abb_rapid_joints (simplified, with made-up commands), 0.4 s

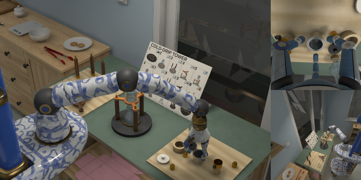R joints 46 67 -1 55 2 54 -107, 501 -455 66, 5 -4 -100, 50 86 -1, 69, tips 0 -42 146, 37 21 147, -37 21 147. Torso joints 578. Base. Camera -562 -1105 1256, 59 57 -57, 69 -72 -1
MoveAbsJ [45.7,66.8,-1.1,55.3,2.1,54.2,-107.1], v10, fine, tool0;
g_MoveTo 68.7;
Set_thumb [0.0,-42.3,146.4];
Set_index [36.6,21.0,146.6];
Set_middle [-36.9,21.0,146.5];
Set_torso [578.4];
Set_base [0.0,0.0,0.0];

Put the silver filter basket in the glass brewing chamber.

MoveAbsJ [45.7,67.8,-1.1,55.0,2.1,53.4,-107.1], v30, fine, tool0;
g_MoveTo 53.8;
Set_thumb [0.0,-33.8,146.5];
Set_index [29.9,16.7,146.7];
Set_middle [-30.3,17.7,146.6];
Set_base [0.0,0.1,0.0];
